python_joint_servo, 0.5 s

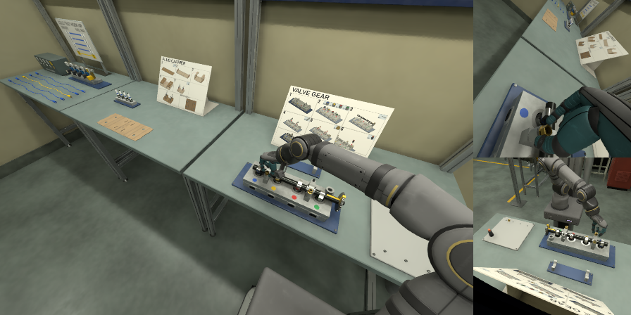R joints 28 35 77 100 -27 39 -14, 425 303 106, 0 -2 -100, 40 92 -2, 11, tips 13 22 105, 12 56 105, 6 36 61. Torso joints 452. Base. Camera 10 199 597, 61 34 -71, 49 -87 0
arm.servo_j([0.488, 0.610, 1.349, 1.747, -0.480, 0.686, -0.243])
arm.gripper.move(0.011)
arm.move_thumb(0.013, 0.022, 0.105)
arm.move_index(0.012, 0.056, 0.105)
arm.move_middle(0.006, 0.036, 0.061)
torso.move(0.452)
base.move(0.000, 0.000, 0.000)

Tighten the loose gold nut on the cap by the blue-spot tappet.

arm.servo_j([0.235, 1.106, 1.477, 1.218, -0.512, 1.383, -1.177])
arm.gripper.move(0.003)
arm.move_thumb(0.013, 0.027, 0.105)
arm.move_index(0.012, 0.051, 0.105)
arm.move_middle(0.005, 0.036, 0.062)
